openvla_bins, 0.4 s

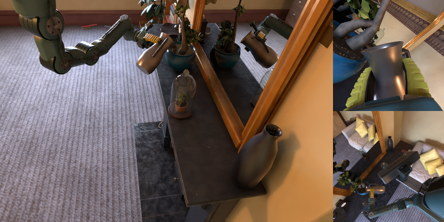R -24 -321 1113, 78 46 -41, -23 -40 -89, 64. Base. Camera 1936, 6 -70 -72

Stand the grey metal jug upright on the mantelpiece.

138 138 108 159 139 106 150 128 128 128
